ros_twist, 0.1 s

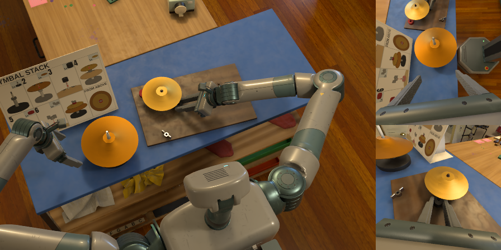R 623 -150 31, 46 55 -70, 76 -64 0, 29. L 540 304 172, 6 -33 -94, -99 -17 0, 111. Base. Camera -245 254 1719, 41 -21 -89, -41 -91 2

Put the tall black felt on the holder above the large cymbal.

right_twist: {linear: {x: -0.062, y: -0.046, z: 0.040}, angular: {x: -0.01, y: 0.02, z: 0.06}}
right_gripper: {position: 0.027}
left_twist: {linear: {x: 0.002, y: 0.003, z: -0.002}, angular: {x: 0.00, y: 0.00, z: 0.00}}
left_gripper: {position: 0.111}
cmd_vel: {linear: {x: 0.000, y: 0.000}, angular: {z: 0.00}}
